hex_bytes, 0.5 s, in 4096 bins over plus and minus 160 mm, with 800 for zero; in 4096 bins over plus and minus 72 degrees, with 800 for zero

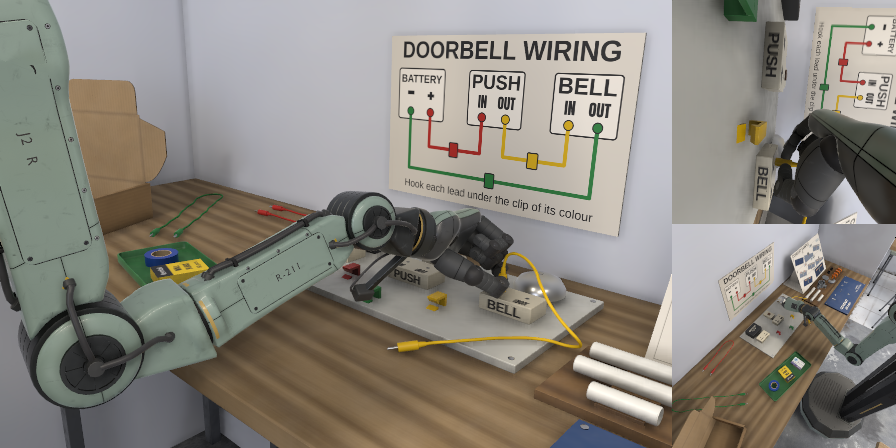R 247 328 800, 83 53 -17, 29 -16 94, 0, tips 21 43 128, 26 67 130, 8 53 76, -13 51 67. Camera 377, 0 29 96, 100 0 0

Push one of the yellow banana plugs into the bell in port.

7FA8087FA7FF800800EF67FB74B8347E48C582A8007F982A8007E3833
